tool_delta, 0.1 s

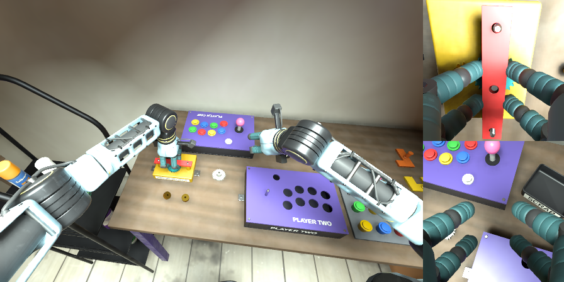R 154 463 383, -12 75 65, 98 0 18, 33, tips 19 -25 131, 19 24 131, -19 24 131, -19 -24 131. L -141 616 409, 0 100 0, -9 0 -100, 16, tips 19 17 130, 19 -15 131, -19 -16 130, -19 16 130. Base. Head -7 50. Camera 681, 0 77 64, 100 0 0

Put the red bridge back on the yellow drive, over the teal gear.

R500500500500500500501t500500500i500500500m500500501r500500500 L500500500500500500486t500499500i500502499m500502499r500497499 B500500500
